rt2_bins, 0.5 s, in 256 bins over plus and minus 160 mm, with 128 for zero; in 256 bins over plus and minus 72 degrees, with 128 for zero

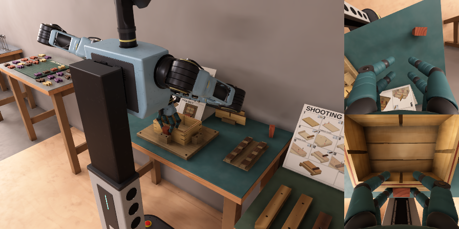R 240 -3 87, 6 0 -100, 0 -100 0, 44, tips 19 -30 131, 19 30 131, -19 24 133, -19 -25 133. L 262 418 149, 0 0 -100, 33 94 0, 26, tips 19 21 131, 19 -21 131, -19 -21 131, -19 21 131. Base. Camera -585 -770 781, 65 58 -49, 65 -76 -4

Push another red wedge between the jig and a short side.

0 105 146 142 128 134 128 153 128 127 128 128 128 128 128 136 127 128 121 127 128 128 128 128 128 128 195 128 128 128 128 128 128 128 128 128 128 128 128 128 128 128
